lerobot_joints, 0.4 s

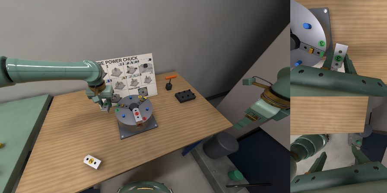R joints 116 87 -104 128 -124 114 -27, 350 -384 197, 0 0 -100, 52 -86 0, 80. L joints 110 43 -115 103 120 -86 86, 481 216 124, -1 0 -100, -5 100 0, 32. Torso joints 321. Base. Camera 153 1 538, 69 1 -72, 1 -100 0
{"right_j1.pos": 116.1, "right_j2.pos": 86.8, "right_j3.pos": -103.6, "right_j4.pos": 127.9, "right_j5.pos": -123.7, "right_j6.pos": 113.9, "right_j7.pos": -27.5, "right_grip.pos": 73, "left_j1.pos": 109.5, "left_j2.pos": 42.5, "left_j3.pos": -114.6, "left_j4.pos": 103.2, "left_j5.pos": 120.5, "left_j6.pos": -86.1, "left_j7.pos": 85.9, "left_grip.pos": 29, "t1.pos": 321.1, "forward.pos": 0.0, "left.pos": 0.0, "turn_left.pos": 0.0}

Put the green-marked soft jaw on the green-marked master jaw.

{"right_j1.pos": 116.1, "right_j2.pos": 86.8, "right_j3.pos": -103.6, "right_j4.pos": 128.0, "right_j5.pos": -123.7, "right_j6.pos": 113.9, "right_j7.pos": -27.5, "right_grip.pos": 73, "left_j1.pos": 107.5, "left_j2.pos": 39.5, "left_j3.pos": -109.0, "left_j4.pos": 102.1, "left_j5.pos": 122.4, "left_j6.pos": -91.2, "left_j7.pos": 57.2, "left_grip.pos": 18, "t1.pos": 320.3, "forward.pos": 0.1, "left.pos": 0.1, "turn_left.pos": 0.0}
